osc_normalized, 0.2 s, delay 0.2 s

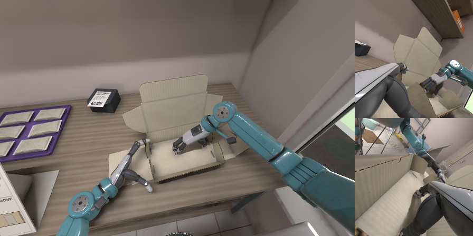R 448 -130 15, 6 3 -100, -3 100 3, 96, tips 15 -13 122, 21 105 124, 4 106 125. L 390 24 67, -1 -97 -23, -97 6 -23, 96, tips 16 36 106, 21 -129 107, 5 -130 108. Base. Head -11 48. Camera 145 -15 556, 66 -13 -74, -20 -98 0

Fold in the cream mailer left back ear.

[0.000, 0.000, 0.000, 0.000, 0.000, 0.000, -0.84, 0.000, 0.000, 0.000, 0.000, 0.000, 0.000, 0.000, 0.000, 0.000, 0.003, -0.011, -0.007, 0.010, -0.005, 0.037, -1.00, 0.000, 0.000, 0.000, 0.000, 0.000, 0.000, -0.006, 0.002, 0.001, 0.000, 0.000, 0.000, 0.000, 0.000]
